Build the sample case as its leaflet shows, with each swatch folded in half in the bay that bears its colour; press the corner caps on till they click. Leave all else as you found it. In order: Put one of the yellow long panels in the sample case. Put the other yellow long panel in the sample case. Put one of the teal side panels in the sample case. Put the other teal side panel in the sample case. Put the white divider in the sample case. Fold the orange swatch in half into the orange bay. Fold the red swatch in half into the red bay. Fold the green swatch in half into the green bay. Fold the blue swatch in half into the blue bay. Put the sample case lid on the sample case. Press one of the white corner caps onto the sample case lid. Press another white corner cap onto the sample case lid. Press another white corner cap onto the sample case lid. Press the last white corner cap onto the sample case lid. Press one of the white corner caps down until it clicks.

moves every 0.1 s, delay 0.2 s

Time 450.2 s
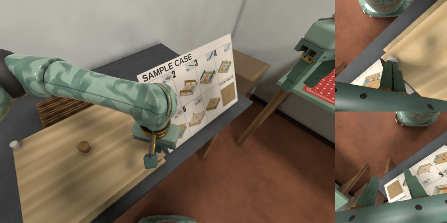C552 R572554309501600499403501476052e624505260 L492606295499600500404499530000e421541306 E500552

L499497499
L499495499
L500494500
L500494500
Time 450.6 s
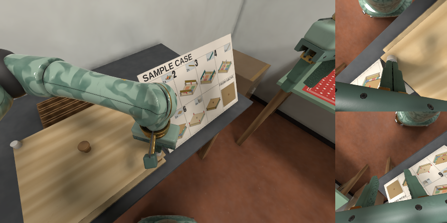C552 R572554309501600499403501476052e624505260 L492606294499600500404499530000e421541305 E500552

L500494500
L500495499
hold
hold
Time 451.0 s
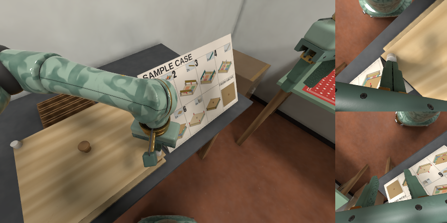C552 R572554309501600499403501476052e624505260 L492603294499600500404499530000e421539306 E500552

L500500500
hold
L500497500500500500512
L499492499
L499487499499500500528
L499483499
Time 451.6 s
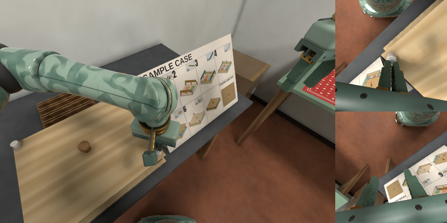C552 R572554309501600499403501476052e624505260 L492602294499600500405499530012e421538306 E500552

L499482499499500500510
L500485499
L500490499
hold
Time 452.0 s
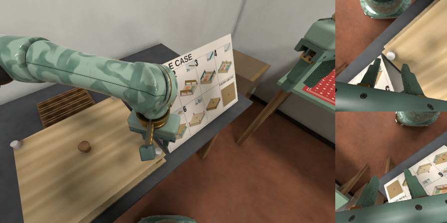C552 R572554309501600499403501476052e624505260 L492595294499600499404500530042e421533305 E500552

hold
hold
hold
L490499498e489504497
L479499496
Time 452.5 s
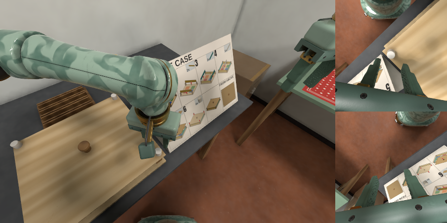C552 R572554309501600499403501476052e624505260 L492594294499600499404499530042e421531305 E500552

L467500496501499499500
L459500498
L455499507500497500500
L455499518500494501500
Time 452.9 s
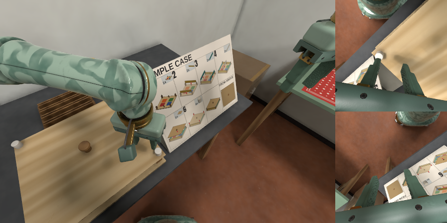C552 R572555310501600499403501476052e624505260 L481594293500600500404500529042e412532303 E500552

L456500525500493501500e460506475
L458500529500492501500
R500500500 L461500532500491500500
L463500535500490500500
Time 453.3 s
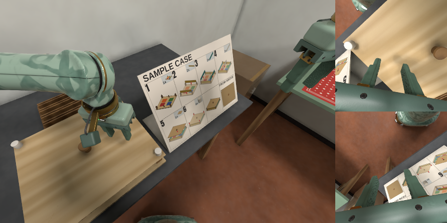C552 R572555310501600499403501476052e624505260 L463594301500600500402500521042e393533293 E500552

L467501538500488501500
L471501541500486501500
L474502543500485501500
L475502544501485500500
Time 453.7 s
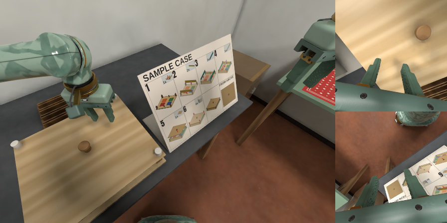C552 R572554310501600499403501476052e624505260 L448594317500600499400500505042e383535285 E500552

L477503544501485500500
L480504546501485501500
L488506548501485501500
L497508549501486500500
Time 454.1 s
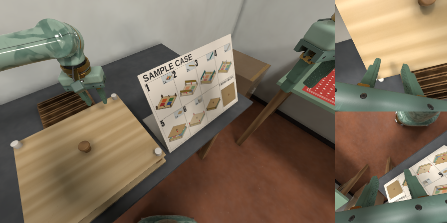C552 R572555310501600499403501476052e624505260 L438595336500600499402500482042e384536286 E500552

L502509550501487500500
L503510549501487500500
L503515540501489501500
L503520529501492501500
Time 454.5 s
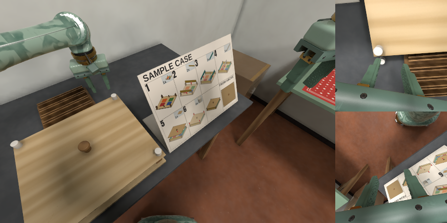C552 R572555310501600499403501476052e624505260 L436599357500600498407499463042e395538295 E500552

L502521516
L502519506
L502511501
L501503500501500500500
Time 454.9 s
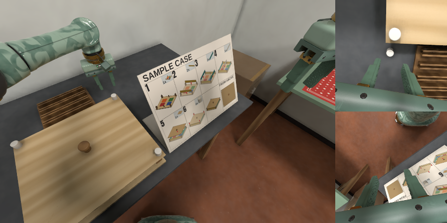C552 R572555310501600499403501476052e624505260 L436607367499600498411499454042e408543301 E500552

hold
hold
L501503499
L500506500
L500510500
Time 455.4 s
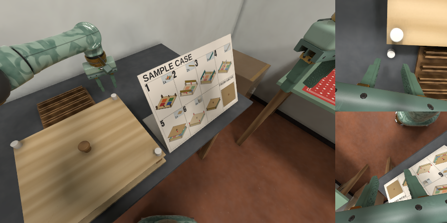C552 R572555310501600499403501476052e624505260 L436609368500600499411499454042e409544301 E500552

L500512500
L500515499
L500515499
L500515500500499500500
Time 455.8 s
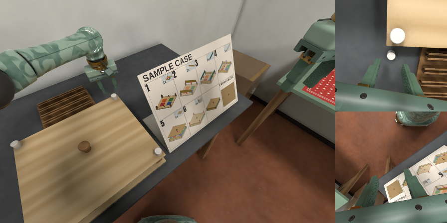C552 R572555310501600499403501476052e624505260 L436613368499600499411499454042e410546301 E500552

L501515500
L500515500
L500515500
L500514500
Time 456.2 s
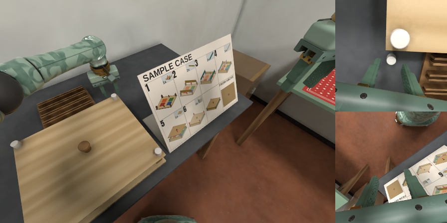C552 R572555310501600499403501476052e624505260 L436620368500600499411499454042e412550301 E500552

L500512499
L500509499
L500506500
hold
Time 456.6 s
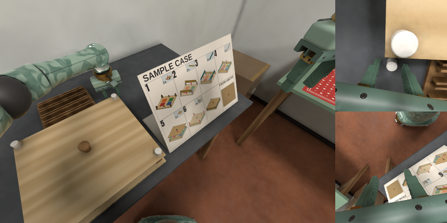C552 R572555310501600499403501476052e624505260 L436626368500600499411499454042e413553301 E500552

hold
hold
L499499499500500500460
L500500499500500500460
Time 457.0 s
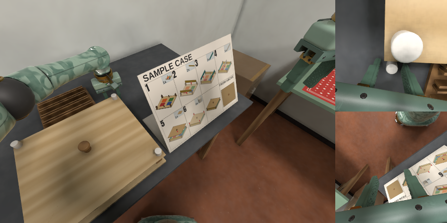C552 R572555310501600499403501476052e624505260 L437628368500600499411499454042e414554301 E500552

L500500500500500500475
hold
hold
hold
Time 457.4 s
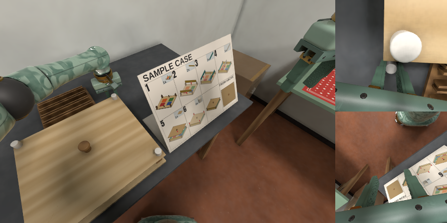C552 R572555310501600499403501476052e624505260 L436628368500600499411499454020e414554301 E500552

L500491499
L500481499
L500469500
L500461499
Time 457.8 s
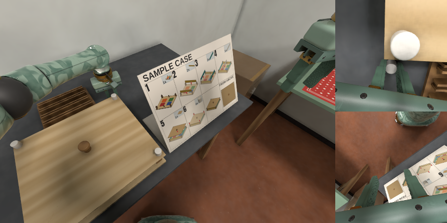C552 R572555310501600499403501476052e624505260 L437625368500600499411499454020e414554301 E500552

L500455499
L500455496
L500460486500503500500
L500468474500506500500e471479487
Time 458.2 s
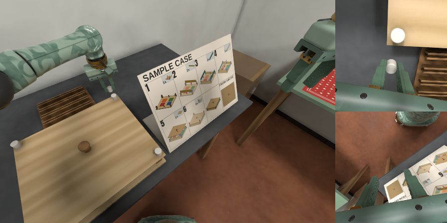C552 R572555310501600499403501476052e624505260 L436609368499600500411499454020e409546301 E500552

L499480463500508500500
L500491456499510499500
L501496453499511499500
L504497453499511500500
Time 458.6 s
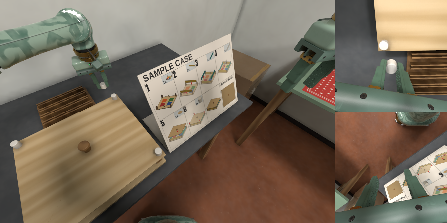C552 R572554310501600499403501476052e624505260 L436597356499600501408500462020e398538296 E500552

L509498454499511500500
L515499455499512500500
L519500457499512500500
L522500458499513500500
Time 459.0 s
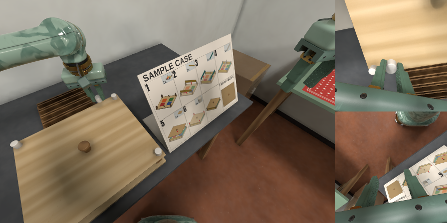C552 R572554310501600499403501476052e624505260 L439596336500600501403500477020e386536287 E500552

L522500458499513500500
L522500459499512500500
L521500462499511500500
L518500467499510500500
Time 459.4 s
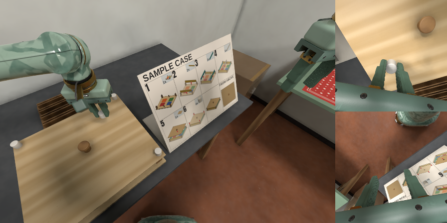C552 R572554310501600499403501476052e624505260 L447595318500600501400500496020e383536285 E500552

L514500474499508499500
L510500481499506499500
L506500489
hold
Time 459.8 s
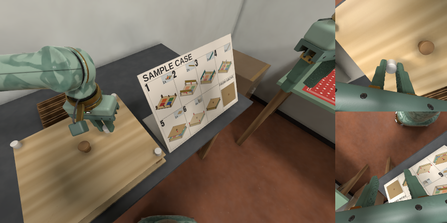C552 R572554310501600499403501476052e624505260 L454595306500600500400500509020e384535285 E500552

hold
hold
B498500504
B494500514
B487499528
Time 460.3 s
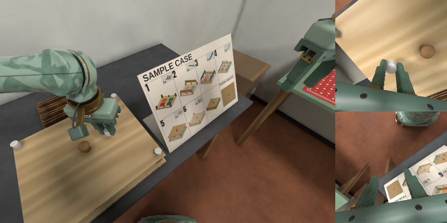C552 R572554310501600499403501476052e624505260 L455595304500600499401500510020e385535286 E500552

B480498543
B474497555
B470497564
B467496571
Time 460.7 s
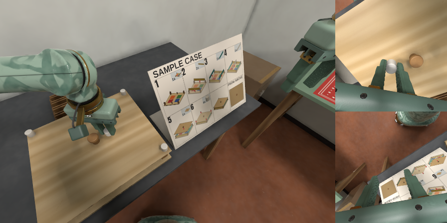C552 R572555309501600499403501476052e624505260 L455595304500600499401500510020e385535285 E500552

B466496574
B467496573
B469496568
B472497561
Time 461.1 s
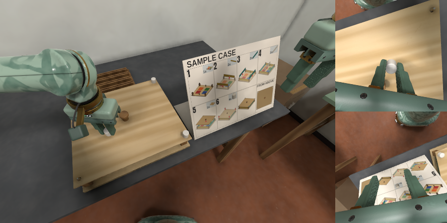C552 R572554309501600499403501476052e624505260 L455595304500600499401500510020e385535286 E500552

B477498550
B483498537
B490499523
hold
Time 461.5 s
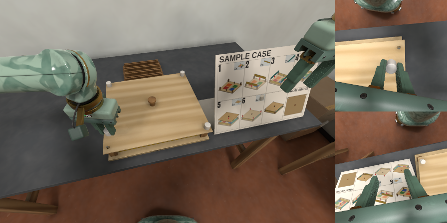C552 R572554310501600499403501476052e624505261 L455595304500600500401500510020e385535286 E500552

hold
hold
hold
hold
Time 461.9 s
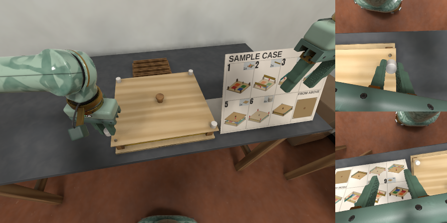C552 R572554309501600499403501476052e624505260 L455595304500600499401500510020e385535286 E500552

hold
hold
L500502500
L500504500
L501507500
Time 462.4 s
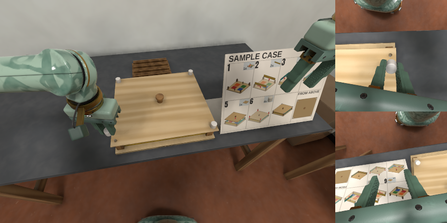C552 R572554309501600499403501476052e624505260 L455595304500600499401500510020e385535286 E500552

L501509501
L500511502
L500511501
L501511501500500501500
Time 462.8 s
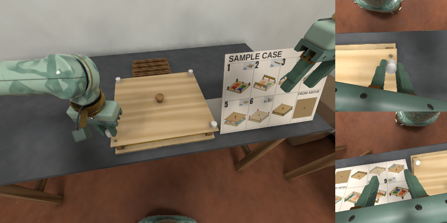C552 R572554310501600499403501476052e624505260 L455598304500600499401500510020e385537286 E500552

L501511501
L501511501
L500509500
L500506500
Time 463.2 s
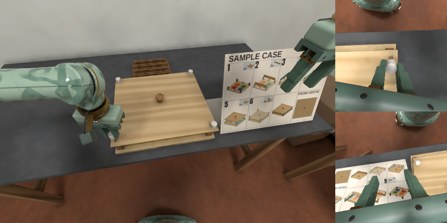C552 R572554310501600499403501476052e624505260 L455603305499600499401499511020e386540287 E500552

L500504500
L500502500
hold
hold
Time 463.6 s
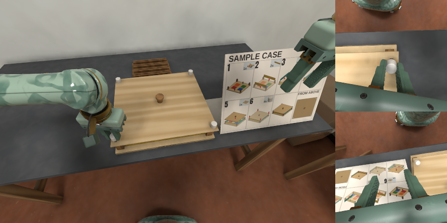C552 R572554310501600499403501476052e624505260 L456606305499600499401499510020e386542287 E500552

L500501499
L500502499
L499503499
L499504499
L499506499499500500500
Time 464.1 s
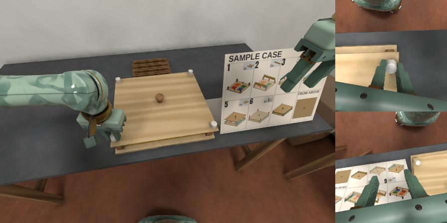C552 R572554310501600499403501476052e624505260 L456607305499600499401499510020e386542287 E500552

L499508499
L499510499
L500506501
L499503501501500500500
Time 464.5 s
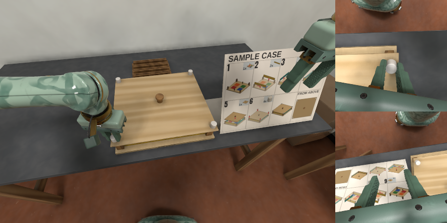C552 R572554310501600499403501476052e624505261 L455609305500600498401500511020e386543287 E500552

hold
L499504501
hold
hold
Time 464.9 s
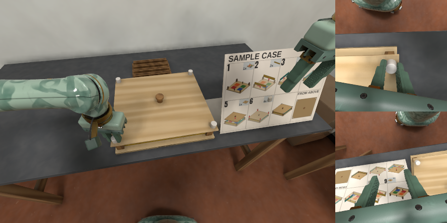C552 R572554310501600499403501476052e624505261 L456610305500600499401500511020e386544287 E500552

L499505501
L499507501
L499509501
L499510501
L499511501
L499513501
L499514501
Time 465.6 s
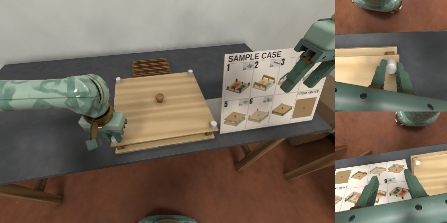C552 R572554310501600500403501476052e624505261 L456610305500600499401500511020e386544287 E500552

L499515501
hold
hold
hold
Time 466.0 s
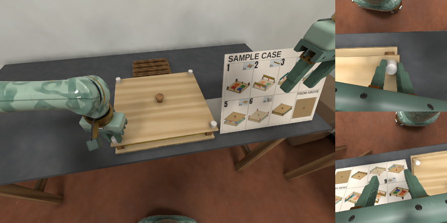C552 R572554310501600500403501476052e624505261 L456611305500600499401500511021e386545288 E500552

hold
L499509500
L499506500
L499504500
L499501500
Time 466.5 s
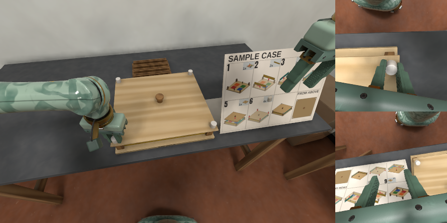C552 R572554310501600499403501476052e624505261 L456611305500600499401500511020e386545287 E500552

L499499500
L499496500
hold
L500496500
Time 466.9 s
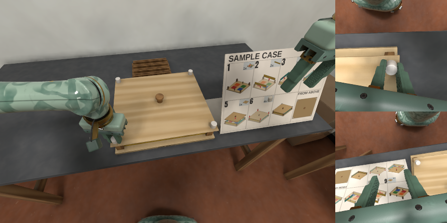C552 R572554309501600499403501476052e624505260 L456611305500600499401500511020e386545287 E500552

hold
hold
L500500500500500500512
hold
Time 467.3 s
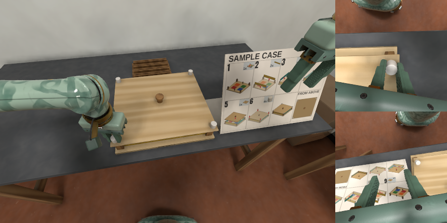C552 R572554309501600499403501476052e624505260 L455610305500600499401500511020e386544287 E500552

hold
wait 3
L500499499
L500498499
hold
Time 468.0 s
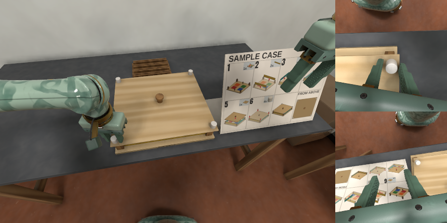C552 R572554309501600499403501476052e624505260 L456610305500600499401500511032e386544287 E500552

L500497500
hold
L500498500
hold
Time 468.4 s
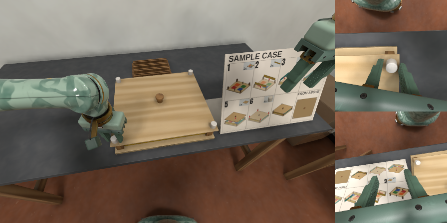C552 R572554309501600499403501476052e624505260 L456609305500600499401500511032e386544287 E500552

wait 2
L499500499500501500495
L499501499500501500492
hold
L500501500
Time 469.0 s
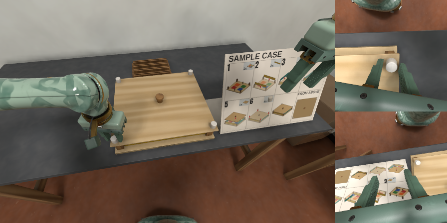C552 R572554309501600499403501476052e624505260 L455609305500600499401500511029e386543287 E500552

L500501500
hold
hold
L500500499500500500476
